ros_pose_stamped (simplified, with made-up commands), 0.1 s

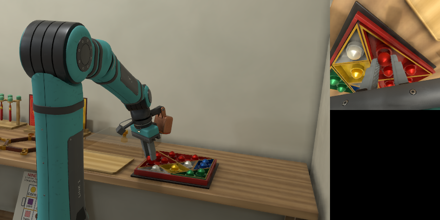R 561 124 59, 30 -10 -95, 32 95 0, 24. Camera -536 -620 468, 83 53 -18, 54 -84 7
pose: {position: {x: 0.5605, y: 0.1238, z: 0.0593}, orientation: {x: 0.161, y: 0.974, z: -0.025, w: 0.157}}
gripper: {position: 0.0245}

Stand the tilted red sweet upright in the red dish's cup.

pose: {position: {x: 0.5650, y: 0.1218, z: 0.0606}, orientation: {x: 0.163, y: 0.984, z: -0.011, w: 0.071}}
gripper: {position: 0.0221}
